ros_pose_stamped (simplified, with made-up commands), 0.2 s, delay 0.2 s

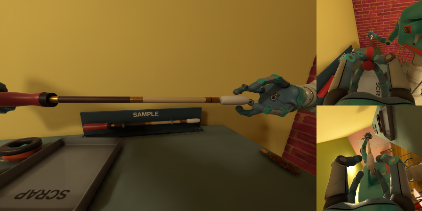R 386 -264 1047, 2 100 0, -91 1 -40, 47, tips 0 -30 123, 29 0 123, 0 30 122, -29 0 123. L 408 262 1058, -1 -100 5, -77 4 64, 21, tips 0 14 121, 16 0 122, 0 -20 122, -18 0 122. Base. Camera 169 -14 1093, 96 -14 -24, -15 -99 0
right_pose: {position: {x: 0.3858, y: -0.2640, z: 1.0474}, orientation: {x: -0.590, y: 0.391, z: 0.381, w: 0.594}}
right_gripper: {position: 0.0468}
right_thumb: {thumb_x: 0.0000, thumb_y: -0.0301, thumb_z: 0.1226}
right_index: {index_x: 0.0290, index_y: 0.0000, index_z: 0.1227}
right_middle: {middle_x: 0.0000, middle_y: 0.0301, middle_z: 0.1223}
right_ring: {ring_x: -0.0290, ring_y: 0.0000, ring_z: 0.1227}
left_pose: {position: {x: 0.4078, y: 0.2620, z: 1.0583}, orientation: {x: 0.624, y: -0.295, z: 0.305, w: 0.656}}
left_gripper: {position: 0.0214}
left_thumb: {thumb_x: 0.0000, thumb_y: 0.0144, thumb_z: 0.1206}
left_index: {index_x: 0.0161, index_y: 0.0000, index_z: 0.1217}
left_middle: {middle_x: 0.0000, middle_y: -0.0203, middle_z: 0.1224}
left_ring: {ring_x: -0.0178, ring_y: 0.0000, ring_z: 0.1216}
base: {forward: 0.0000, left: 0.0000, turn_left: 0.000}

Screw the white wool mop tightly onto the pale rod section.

right_pose: {position: {x: 0.3808, y: -0.2368, z: 1.0457}, orientation: {x: -0.591, y: 0.391, z: 0.381, w: 0.594}}
right_gripper: {position: 0.0344}
right_thumb: {thumb_x: 0.0000, thumb_y: -0.0272, thumb_z: 0.1234}
right_index: {index_x: 0.0274, index_y: 0.0000, index_z: 0.1233}
right_middle: {middle_x: 0.0000, middle_y: 0.0275, middle_z: 0.1235}
right_ring: {ring_x: -0.0274, ring_y: 0.0000, ring_z: 0.1234}
left_pose: {position: {x: 0.4078, y: 0.2621, z: 1.0587}, orientation: {x: 0.620, y: -0.293, z: 0.307, w: 0.659}}
left_gripper: {position: 0.0058}
left_thumb: {thumb_x: -0.0020, thumb_y: -0.0039, thumb_z: 0.1083}
left_index: {index_x: -0.0189, index_y: -0.0090, index_z: 0.0926}
left_middle: {middle_x: -0.0060, middle_y: 0.0246, middle_z: 0.0795}
left_ring: {ring_x: 0.0232, ring_y: -0.0070, ring_z: 0.0846}
